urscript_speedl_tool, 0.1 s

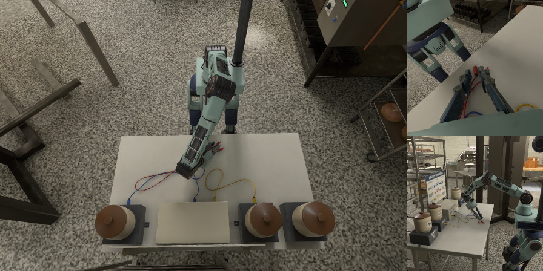R 40 1041 459, 45 62 64, 82 -1 -57, 22. Base. Camera 1092, -1 89 45, 100 2 0

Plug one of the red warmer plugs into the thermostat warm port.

speedl(in_tool([-0.015, -0.006, 0.104, 0.00, 0.00, 0.00]), a=5)
rq_move(215)
set_base([0.000, 0.000, 0.00])
